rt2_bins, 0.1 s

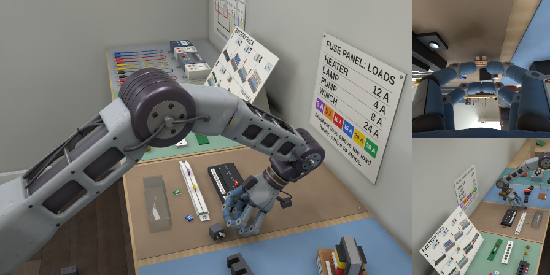R 684 -379 24, -26 58 -77, -91 -41 0, 13, tips 18 -14 130, 18 15 131, -18 6 130, -18 -6 130. Base. Camera 13 -491 681, 83 21 -52, 24 -97 -1

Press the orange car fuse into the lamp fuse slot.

0 128 128 126 128 128 128 255 128 128 128 128 128 128 128 128 128 128 128 128 128 128 128
